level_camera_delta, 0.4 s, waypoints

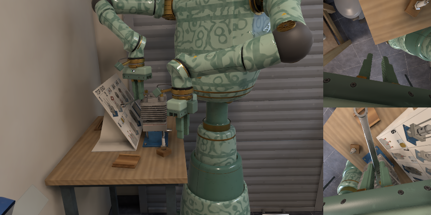R -104 255 955, 0 100 0, -86 0 50, 14. L 55 324 728, 0 100 0, 57 0 82, 22. Base. Camera 485, -1 31 95, 100 4 0

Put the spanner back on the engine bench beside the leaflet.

R497479496500507501486 L500500500 B500500500
